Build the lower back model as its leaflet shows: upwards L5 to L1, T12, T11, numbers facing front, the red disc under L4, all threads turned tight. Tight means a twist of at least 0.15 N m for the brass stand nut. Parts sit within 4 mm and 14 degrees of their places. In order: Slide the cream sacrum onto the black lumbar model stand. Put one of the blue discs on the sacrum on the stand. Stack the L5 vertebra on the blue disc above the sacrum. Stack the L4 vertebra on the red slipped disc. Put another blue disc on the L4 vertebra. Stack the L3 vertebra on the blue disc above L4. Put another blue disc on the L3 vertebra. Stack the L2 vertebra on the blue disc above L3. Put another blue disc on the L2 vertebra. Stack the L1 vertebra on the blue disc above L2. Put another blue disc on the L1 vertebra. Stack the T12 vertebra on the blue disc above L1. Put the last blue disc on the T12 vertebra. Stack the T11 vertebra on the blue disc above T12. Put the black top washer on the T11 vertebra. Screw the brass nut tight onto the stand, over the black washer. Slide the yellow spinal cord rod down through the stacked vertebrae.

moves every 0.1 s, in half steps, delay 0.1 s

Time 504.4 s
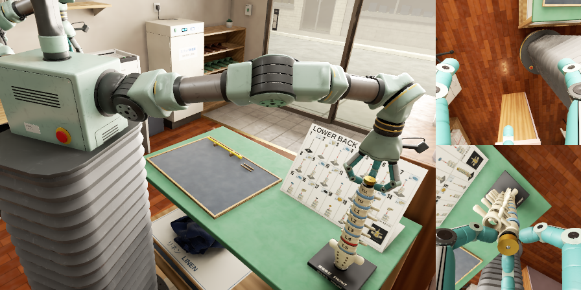C529 R601611407500600500444500417033t500475632i521512632m479512632e531545400 L357579551500600500594500466142t500582647i571459647m429459647e293549543

R497498501500368500500
R497496501500352500500
R496496500500344500500
R497496498500340500500
R497496498500340500500
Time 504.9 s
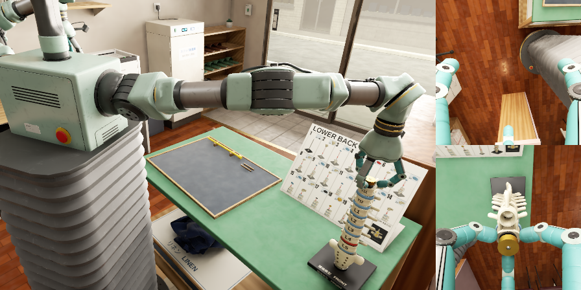C529 R601611407500600500527500404033t500475633i521513633m479512632e531549397 L357579551500600500594500466142t500582647i571459647m429459647e293549543

R497498498500340500500
R497498498500340500500
R497498498500340500500
R497498498500340500500
R497496501500340500500
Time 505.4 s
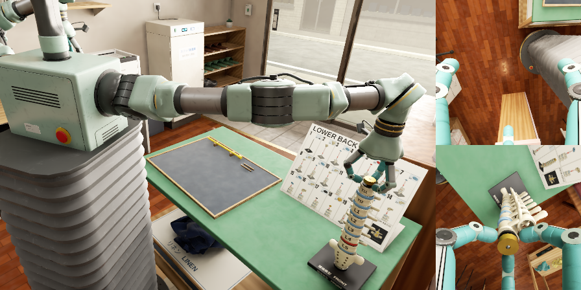C529 R601611407500600500597500476033t500475633i521513633m479512632e531555396 L357579551500600500594500466142t500582647i571459647m429459647e293549543

R497496501500340500500
R497496501500344500500
R497496498500350500500e503526502
R497496498500376500500
R497496498500420500500
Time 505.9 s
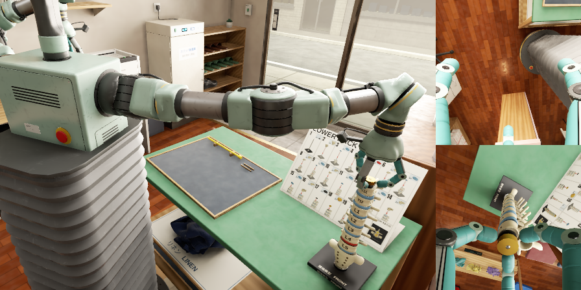C529 R601611407499600500571500571033t500475633i521513633m479512632e532559396 L357579551500600500594500466142t500582647i571459647m429459647e293549543

hold
hold
R497498498500496500500
hold
hold
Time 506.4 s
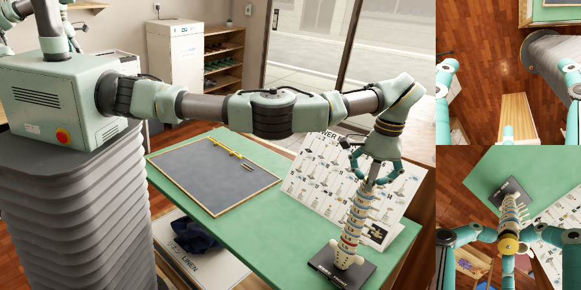C529 R601611407499600500550501587033t500475633i521513633m479512632e532561396 L357579551500600500594500466142t500582647i571459647m429459647e293549543

hold
Rt500505500i496497500m504498500
hold
Rt500505500i495497500m504498500
Rt500503500i495497500m504498500
Rt500498500i498499500m504498500
